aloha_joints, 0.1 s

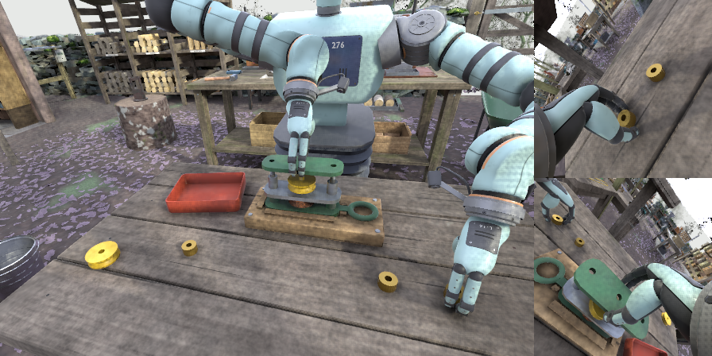R joints 113 39 -94 116 89 -92 135, 468 0 134, 1 0 -100, 100 0 1, 54, tips 13 7 104, 17 73 105, 3 73 106. L joints 56 58 -50 90 72 -61 44, 607 252 12, 0 0 -100, -96 29 0, 33, tips 13 -17 104, 18 -63 105, 3 -63 105. Torso joints 212. Base. Camera 932 79 377, -82 -27 -50, -28 96 -7
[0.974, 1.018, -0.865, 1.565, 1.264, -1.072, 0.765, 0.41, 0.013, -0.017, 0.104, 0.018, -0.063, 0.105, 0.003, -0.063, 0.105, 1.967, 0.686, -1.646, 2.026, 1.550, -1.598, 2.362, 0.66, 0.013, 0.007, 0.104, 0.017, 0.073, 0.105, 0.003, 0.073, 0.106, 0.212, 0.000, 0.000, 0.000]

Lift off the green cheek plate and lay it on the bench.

[0.987, 1.029, -0.861, 1.578, 1.284, -1.092, 0.774, 0.56, 0.013, -0.008, 0.104, 0.018, -0.071, 0.105, 0.003, -0.073, 0.105, 1.970, 0.715, -1.637, 2.030, 1.557, -1.589, 2.328, 0.48, 0.014, 0.030, 0.101, 0.017, 0.058, 0.105, 0.003, 0.064, 0.105, 0.212, 0.000, 0.000, 0.000]
